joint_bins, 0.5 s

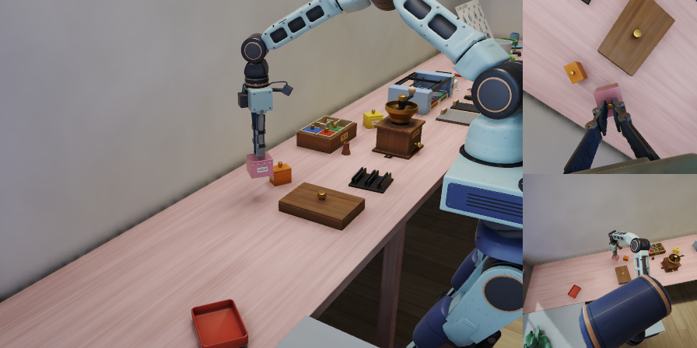R joints 18 54 34 75 -31 60 -27, 633 20 931, 0 0 -100, -74 68 0, 12. Torso joints 399. Base. Camera -105 1175 1504, 48 -76 -43, -85 -52 -3

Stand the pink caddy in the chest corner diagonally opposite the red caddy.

128 128 128 128 128 128 128 0 128 79 67 129
